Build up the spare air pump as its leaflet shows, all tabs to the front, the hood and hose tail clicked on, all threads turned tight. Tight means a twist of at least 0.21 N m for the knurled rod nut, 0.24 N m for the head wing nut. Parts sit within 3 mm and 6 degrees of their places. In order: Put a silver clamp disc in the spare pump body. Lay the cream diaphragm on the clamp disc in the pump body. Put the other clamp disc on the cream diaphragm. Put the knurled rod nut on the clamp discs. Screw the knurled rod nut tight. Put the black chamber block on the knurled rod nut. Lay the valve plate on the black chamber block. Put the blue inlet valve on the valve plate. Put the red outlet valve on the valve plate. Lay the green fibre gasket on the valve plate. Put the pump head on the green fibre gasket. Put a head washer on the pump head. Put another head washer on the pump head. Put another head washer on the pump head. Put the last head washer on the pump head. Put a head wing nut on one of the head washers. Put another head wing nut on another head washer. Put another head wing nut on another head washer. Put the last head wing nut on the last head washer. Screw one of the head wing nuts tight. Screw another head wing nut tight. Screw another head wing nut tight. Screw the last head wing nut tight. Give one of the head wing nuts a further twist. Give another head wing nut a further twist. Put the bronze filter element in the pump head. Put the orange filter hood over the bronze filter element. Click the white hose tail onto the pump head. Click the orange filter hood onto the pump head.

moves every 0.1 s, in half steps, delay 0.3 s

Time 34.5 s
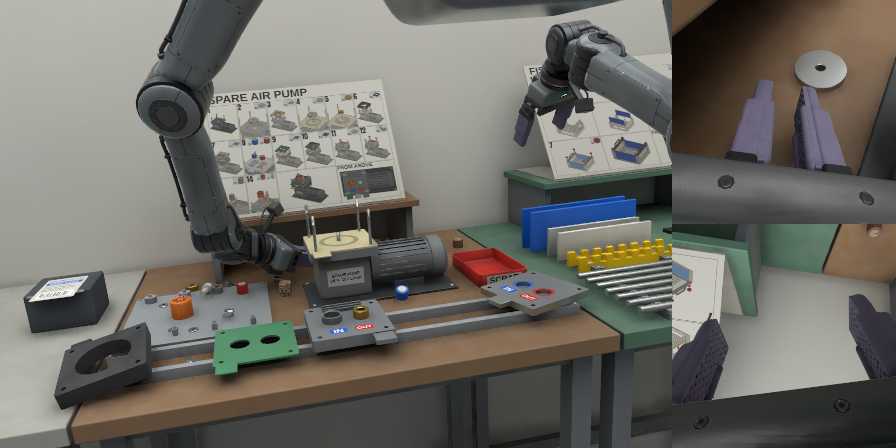C514 R607537545496579561410523463094e625529430 L486595545573539556553520418020e444502462

L535498510515514503500
L532500507515512505500
L525502508511508504500
L519504507505504503500
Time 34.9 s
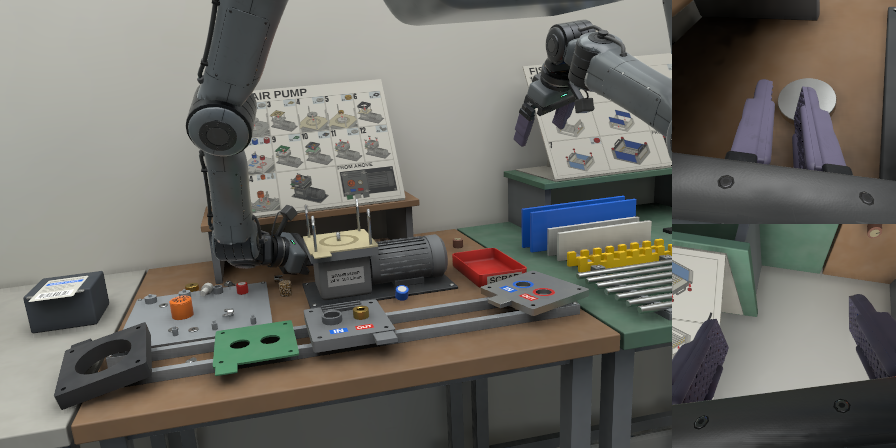C514 R607537546496579561410523463094e625529430 L497596548583530547538532413020e459510466

L511508504497500503500
L503508503491496502500
L498506501
hold
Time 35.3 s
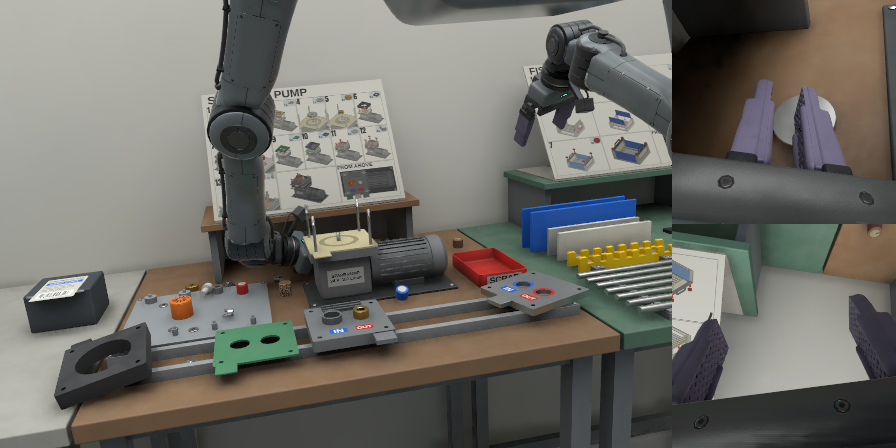C514 R608537546496579561410523463094e625529430 L502596550585529545532539414020e466513469

L500504500498500501500
hold
hold
hold
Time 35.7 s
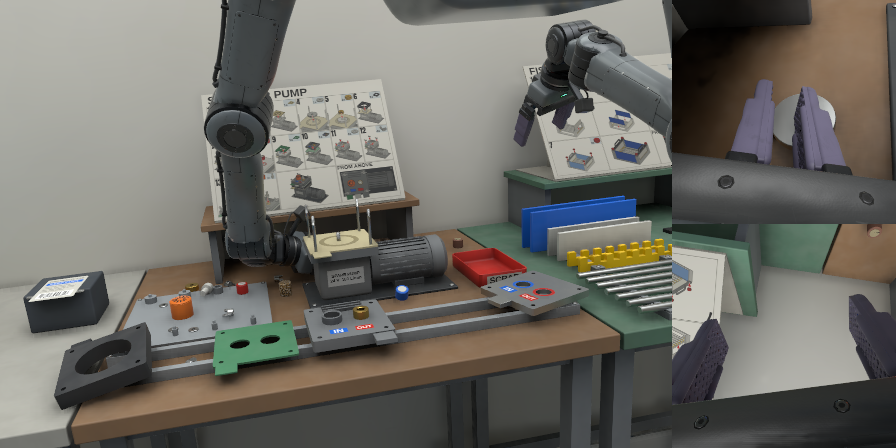C514 R607537546495579561410523463094e625529430 L502597550584531545534535413020e465512469

L496502498498498501500
L492504497
L485504495497496503500
L482504492496496501500
L477504491494496502500
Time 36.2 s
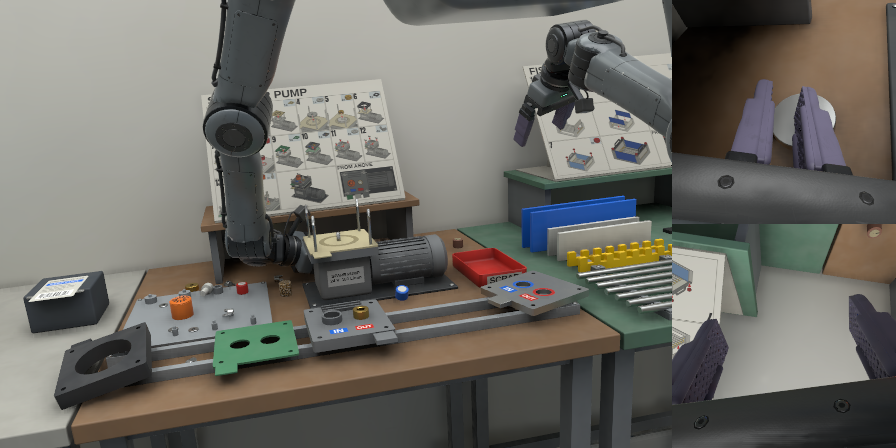C514 R608537546495579561410523463094e625529430 L502597550583532545534535412020e464511469

L479504491493494501500
L474504491490490501500
L470504489487488500500
L464504489487484500500
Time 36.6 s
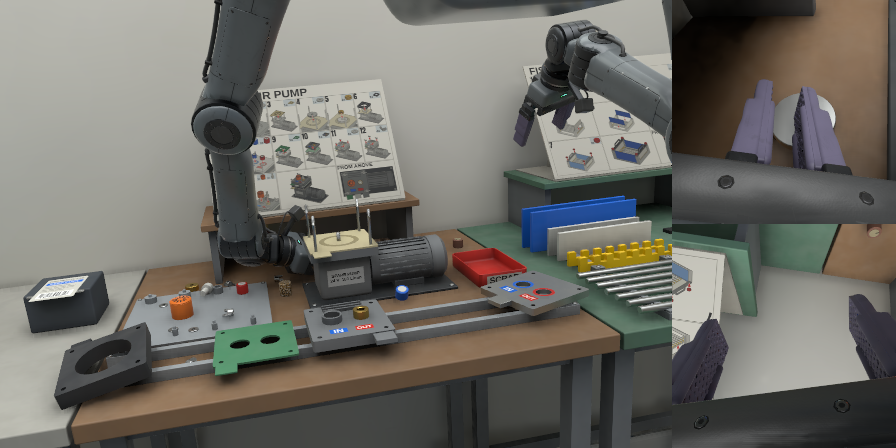C514 R607537546495579561410523463094e625529430 L498597549582534546536533413020e460510468

L464504489487482503500
L464504489485482505500
L461504488484482506500
L461504486484482506500
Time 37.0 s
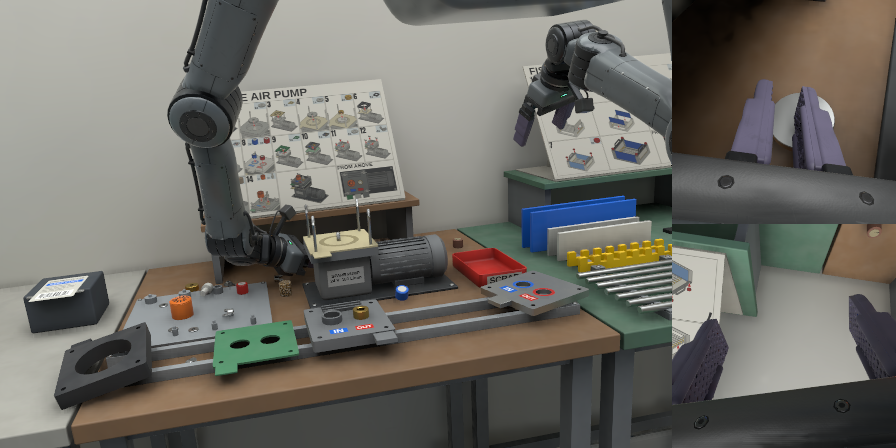C514 R607537546495579561410523463094e625529430 L492598547578538551544525414020e452506466

L461504486484484506500
L467504489485490507500
L470506489487494509500
L474504491488494508500
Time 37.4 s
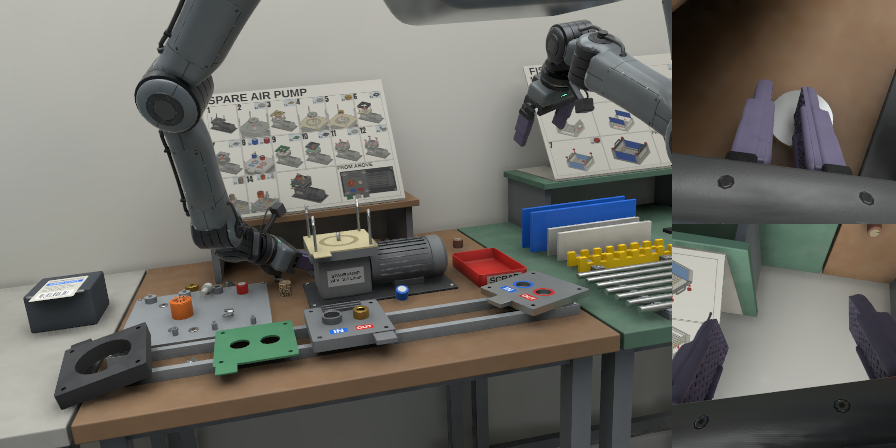C514 R607537546495579561410523463094e625529430 L485598545570545556553519418020e442499463

L478504490490496506500
L486502493
L495500497497500503500
L497492497497500503500
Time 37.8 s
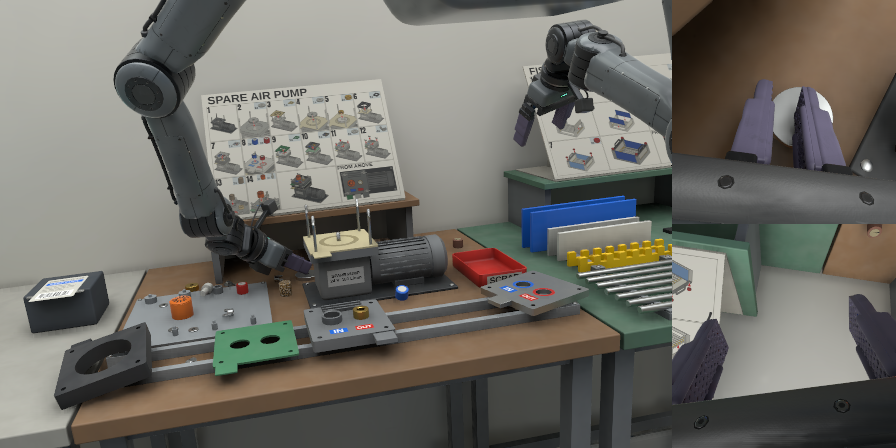C514 R607537546495579561410523463094e625529430 L477598543562555555559513420020e437493463

L495484491493498504500
L489480478482494507500
L486478465475492511500
L484482463475494511500
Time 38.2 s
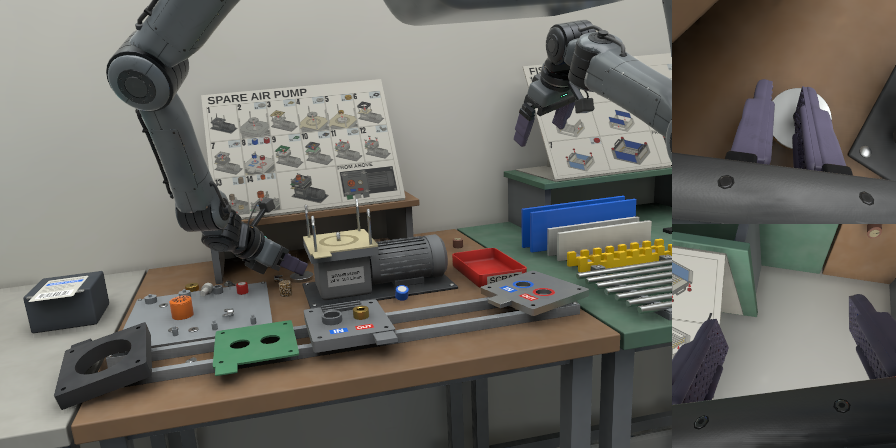C514 R608537545495579561410523463094e625530430 L475598542561559554560511420020e435491463

L489488472481496508500
L497494487488498505500
hold
L500502500
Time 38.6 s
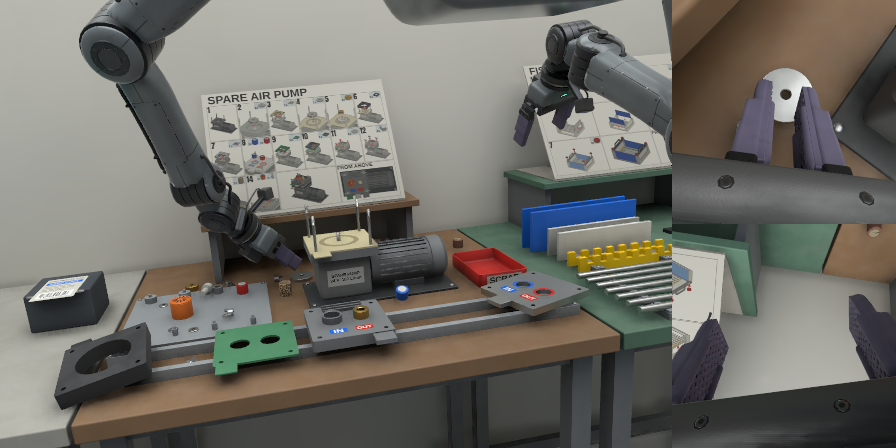C514 R607537546495579561410523463094e625529430 L473594536554569548563504422020e427479462

hold
L500500500500500500540
L498500501500500500540
L497500503500500500540
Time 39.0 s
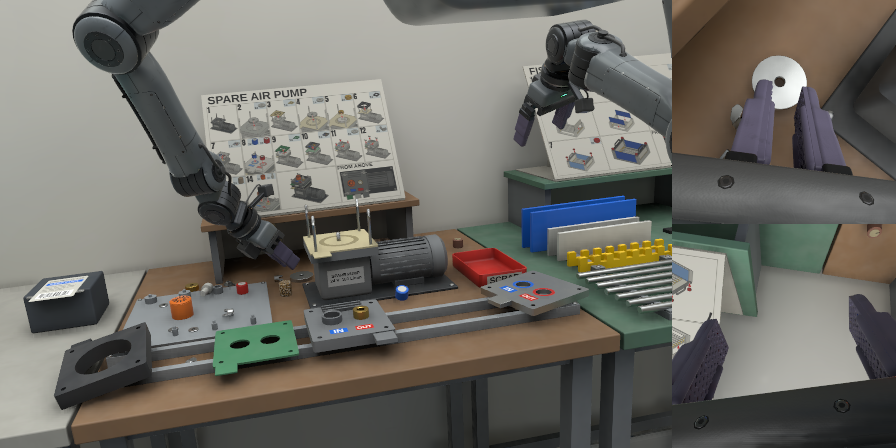C514 R607537546495579561410523463094e625529430 L472593533551574543564501423020e426477462

L497502503500500500540
L498502501500500500540
L500500500499500498534
hold
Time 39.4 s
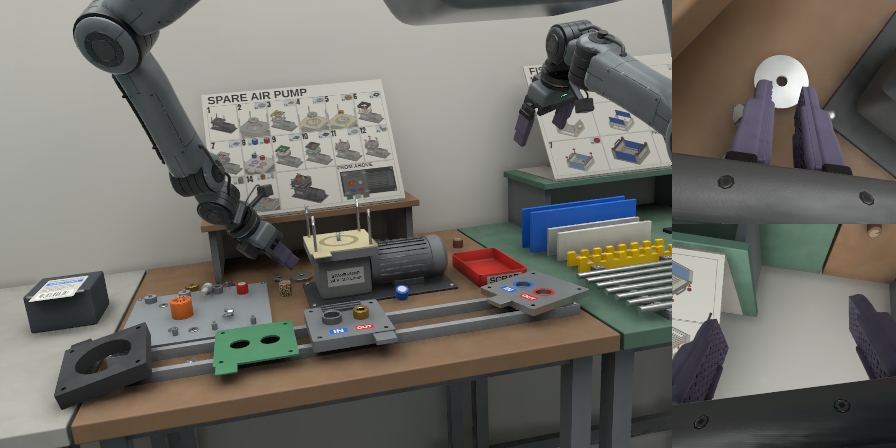C514 R607537545495579561410523463094e625529430 L471593534551574543564501423020e427477462

hold
hold
hold
hold
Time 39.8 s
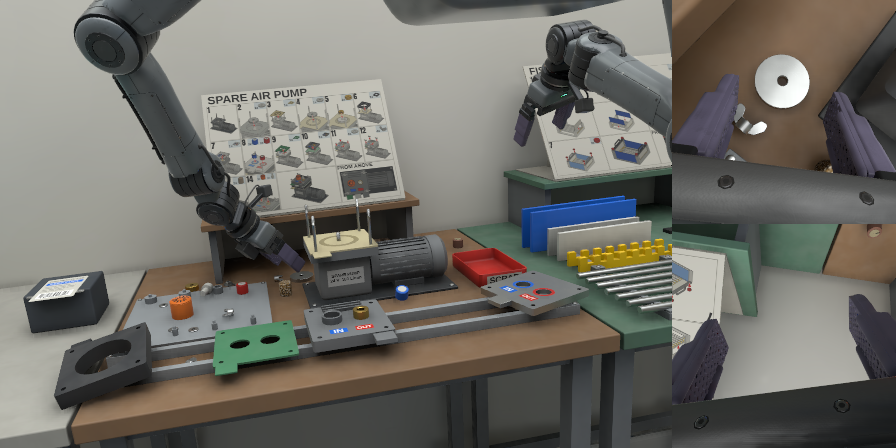C514 R607537546495579561410523463094e625529430 L471593534552574543564500423068e427477462

L509512508
L519524516501500502500
L525532520
L523532520
L517526514
L509514508
